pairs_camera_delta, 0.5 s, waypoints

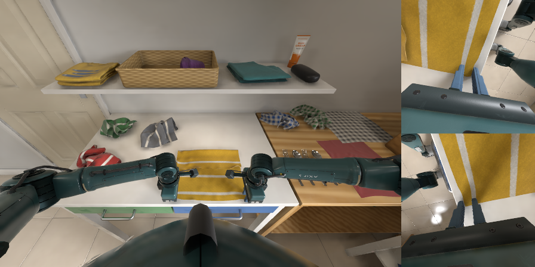R 183 250 569, 0 73 68, 0 -68 73, 18. L -105 247 572, 0 73 69, 1 69 -73, 18. Base. Head 0 43. Camera 1404, 0 -73 -68

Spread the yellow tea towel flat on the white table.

R: position x=+1 y=+2 z=+1 rotation rx=-0.4 ry=+0.2 rz=-0.2 grip=-8 | L: position x=+0 y=+1 z=+1 rotation rx=-0.2 ry=+0.0 rz=+0.0 grip=-9 | base forward=+0 left=+0 turn_left=+0.0 | head pan=+0.1 tilt=-0.2
